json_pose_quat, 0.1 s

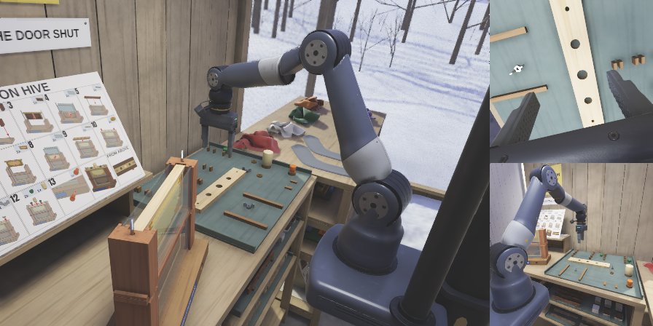R 575 -108 202, 0 0 -100, 100 5 0, 79. Base. Camera 80 783 639, 36 -83 -43, -89 -44 9
{"arm": {"position": [0.575, -0.108, 0.202], "rotation": [0.002, -0.688, -0.726, -0.001], "gripper": 0.079}, "base": [0.000, 0.000, 0.000]}

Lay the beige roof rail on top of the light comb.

{"arm": {"position": [0.585, -0.147, 0.151], "rotation": [0.002, -0.697, -0.717, -0.001]}}
